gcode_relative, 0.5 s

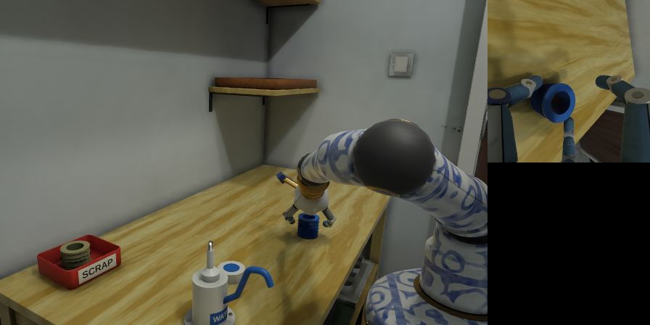R 373 -232 63, 6 -73 -68, -83 -41 38, 88, tips 0 -52 146, 45 26 146, -45 26 147. Base. Camera 320 719 428, 24 -94 -24, -97 -26 3

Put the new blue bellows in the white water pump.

G91 G1 X-0.1 Y-0.4 Z-1.3 A0.0 B0.0 C0.0 S67.1
M100 (thumb) 0.0 16.5 0.0
M100 (middle) 14.3 -8.1 0.1
